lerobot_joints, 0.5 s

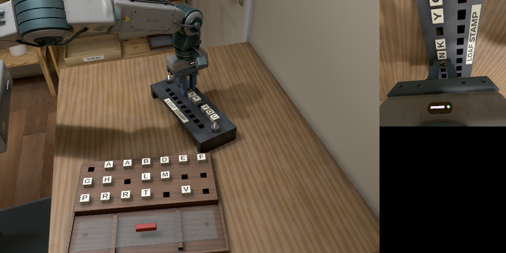R joints -145 -68 -124 71 -55 68 100, 692 -80 60, 0 0 -100, -98 -22 0, 19. Torso joints 558. Camera 449 -896 697, 21 70 -68, 95 -31 -2
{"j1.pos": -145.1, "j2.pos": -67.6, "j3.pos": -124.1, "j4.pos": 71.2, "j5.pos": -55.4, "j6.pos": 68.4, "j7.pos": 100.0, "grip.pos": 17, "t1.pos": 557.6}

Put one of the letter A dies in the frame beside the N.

{"j1.pos": -145.2, "j2.pos": -67.6, "j3.pos": -124.1, "j4.pos": 71.1, "j5.pos": -55.3, "j6.pos": 68.6, "j7.pos": 99.9, "grip.pos": 32, "t1.pos": 557.7}
